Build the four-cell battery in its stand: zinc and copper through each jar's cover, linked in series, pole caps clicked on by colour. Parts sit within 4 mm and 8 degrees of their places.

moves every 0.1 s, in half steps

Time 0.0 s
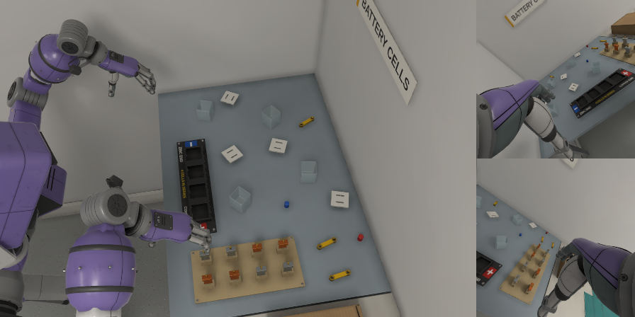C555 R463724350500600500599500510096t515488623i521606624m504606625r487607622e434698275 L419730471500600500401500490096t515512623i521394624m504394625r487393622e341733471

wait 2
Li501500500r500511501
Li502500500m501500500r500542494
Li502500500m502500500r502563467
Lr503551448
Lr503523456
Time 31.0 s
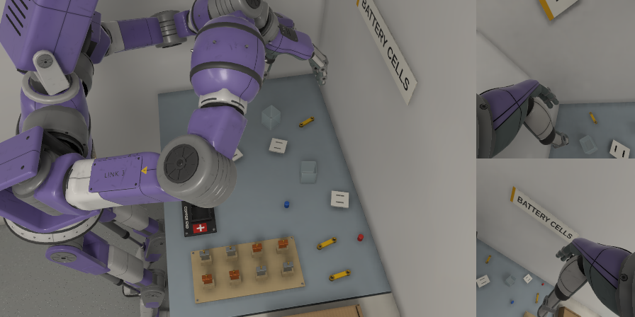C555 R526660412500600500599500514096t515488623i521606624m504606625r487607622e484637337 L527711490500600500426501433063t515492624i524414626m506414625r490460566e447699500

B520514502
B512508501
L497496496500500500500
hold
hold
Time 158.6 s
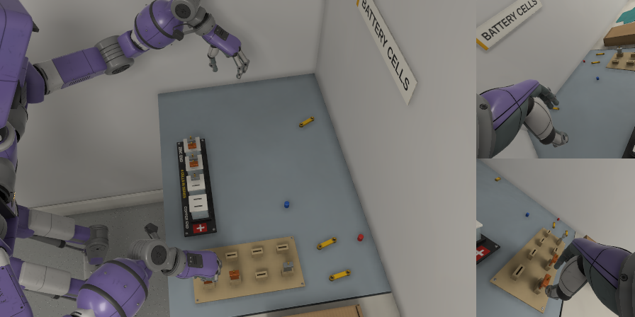C555 R473771349500600500599500516023t515520624i515573625m506544574r490540566e409701284 L488723483500600500404500528059t515490624i524416625m507416625r490460566e405717495

R502538501
R500544500
R500532500
R498518499
hold
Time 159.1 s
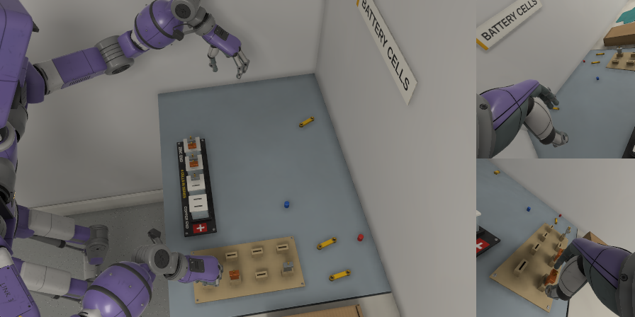C555 R474779349501600500599499515023t515520624i515573625m506544574r490540566e410705286 L488723483500600500404500528059t515490624i524416625m507416625r490460566e405717495

hold
Rt500503500i500498500
Rt500505500i500496500
Ri500496500
Rt500504500i500496500
Rt500504500i500496500
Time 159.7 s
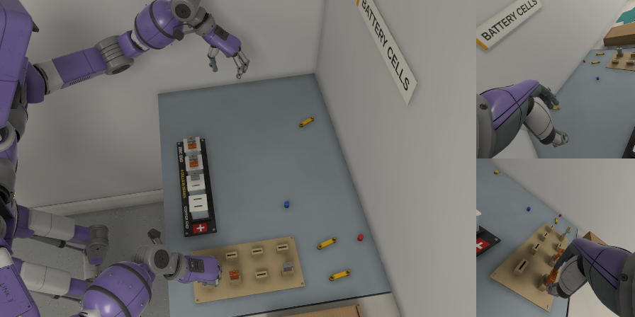C555 R473779349501600500599499515016t515526624i515569625m506544574r490540566e410705286 L488723483500600500404500528059t515490624i524416625m507416625r490460566e405717495

Ri500496500
Rt500503500i500496500
Rt500504500i500495500
Rt500501500i500498500
Rt501506498i501494498m500500499r500500499
Rt501510497i501490497m500500497r500500497
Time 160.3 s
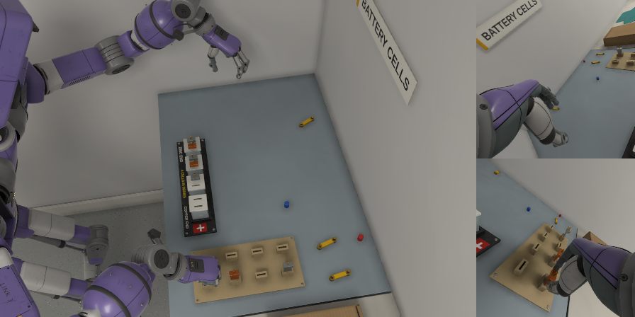C555 R473779349501600500599499515011t515528624i516565625m506544574r490540565e410705286 L488723483500600500404500528059t515490624i524416625m507416625r490460566e405717495

Rt501511497i501489497
R500496500t501512497i501489497m500500497r500500497
R500480500m500500497r500500497
R501462503m500500497
R500454504i502489497m500500497r500500497
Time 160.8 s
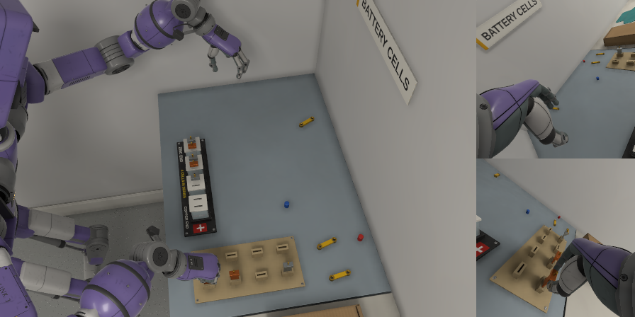C555 R473774349501600500599499515011t515529624i515565625m506544569r490540561e410703285 L488723483500600500404500528059t515490624i524416625m507416625r490460566e405717495

R499458511
R496468529m500500497r500501497
R493476555502500501500
R488480581m500500497r500501498e552494544
R484476602e563494557
